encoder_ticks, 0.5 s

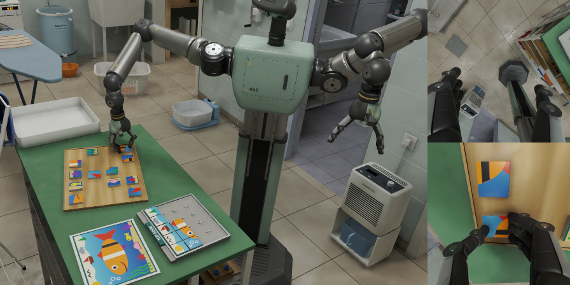R joints 63 114 -98 109 -60 6 143, 173 -595 29, -7 11 -99, 51 -85 -13, 33, tips 0 -26 145, 23 24 147, 0 24 147, -23 24 146. L joints -20 140 36 113 -74 44 -126, 453 304 381, 0 0 -100, 0 -100 0, 126, tips 0 76 145, 23 -74 147, 0 -74 147, -23 -74 147. Torso joints 815. Base. Camera 1637 46 1003, -85 -14 -51, -20 98 7
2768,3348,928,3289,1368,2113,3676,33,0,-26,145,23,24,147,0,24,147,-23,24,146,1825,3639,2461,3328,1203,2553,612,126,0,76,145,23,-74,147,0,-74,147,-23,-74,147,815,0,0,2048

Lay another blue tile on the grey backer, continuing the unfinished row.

2763,3361,982,3320,1321,2117,3660,18,0,-12,140,23,17,145,0,17,145,-23,19,145,1825,3638,2460,3328,1203,2553,611,126,0,76,145,23,-74,147,0,-74,147,-23,-74,147,815,0,0,2048
